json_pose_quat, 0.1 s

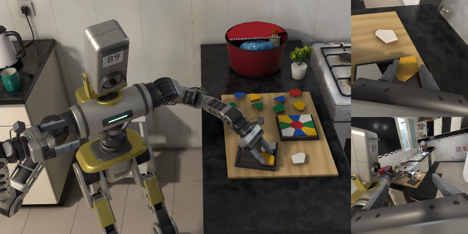R 334 -217 1314, -4 99 -9, 100 5 3, 110. L 345 507 879, 66 32 -69, 44 -90 0, 53. Base. Camera 1400 -375 2131, -72 34 -61, 47 88 -7
{"right": {"position": [0.334, -0.217, 1.314], "rotation": [0.480, -0.504, -0.541, -0.472], "gripper": 0.110}, "left": {"position": [0.345, 0.507, 0.879], "rotation": [0.089, -0.895, -0.205, -0.386], "gripper": 0.053}, "base": [0.000, 0.000, 0.000]}

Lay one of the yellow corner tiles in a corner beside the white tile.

{"left": {"position": [0.345, 0.507, 0.872], "gripper": 0.041}}
